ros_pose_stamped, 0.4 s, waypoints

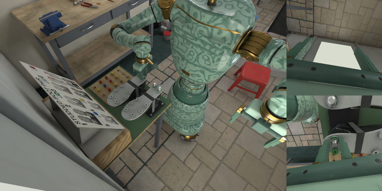R 396 -121 153, 0 0 -100, 98 21 0, 26. L 407 412 307, 0 0 -100, 0 100 0, 110. Base. Camera 804 332 830, -38 -43 -82, -73 69 -2
right_pose: {position: {x: 0.3959, y: -0.1209, z: 0.1528}, orientation: {x: -0.627, y: -0.779, z: 0.001, w: 0.002}}
right_gripper: {position: 0.0255}
left_pose: {position: {x: 0.4065, y: 0.4119, z: 0.3071}, orientation: {x: 0.000, y: 1.000, z: 0.000, w: 0.000}}
left_gripper: {position: 0.1100}
base: {forward: 0.0000, left: 0.0000, turn_left: 0.000}

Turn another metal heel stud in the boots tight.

right_pose: {position: {x: 0.3959, y: -0.1210, z: 0.1533}, orientation: {x: -0.629, y: -0.777, z: 0.002, w: 0.001}}
right_gripper: {position: 0.0000}
left_pose: {position: {x: 0.4066, y: 0.4116, z: 0.3069}, orientation: {x: 0.000, y: 1.000, z: 0.000, w: 0.000}}
base: {forward: -0.0001, left: 0.0003, turn_left: 0.000}
